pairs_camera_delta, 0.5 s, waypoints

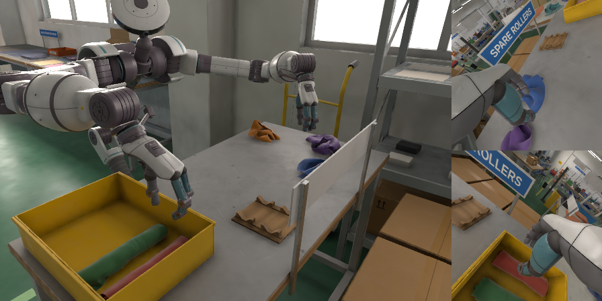R -137 126 772, -1 91 42, 84 24 -49, 56, tips 21 19 153, 30 95 155, 6 95 155. L 320 -110 1336, 0 91 42, -18 -42 89, 47, tips 21 -24 153, 29 -92 155, 6 -92 155. Base. Camera 1465, 1 -91 -42

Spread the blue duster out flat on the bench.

R: position x=+94 y=-77 z=+164 rotation rx=+0.6 ry=-24.9 rz=-11.5 grip=-6 thumb thumb_x=+0 thumb_y=+4 thumb_z=+0 index index_x=+0 index_y=-3 index_z=+0 middle middle_x=+0 middle_y=-3 middle_z=+0 | L: position x=+8 y=+52 z=-8 rotation rx=-0.2 ry=+23.2 rz=+11.1 grip=+2 thumb thumb_x=+0 thumb_y=+1 thumb_z=+0 index index_x=+0 index_y=-1 index_z=+0 middle middle_x=+0 middle_y=-1 middle_z=+0 | base forward=+0 left=+0 turn_left=+0.0
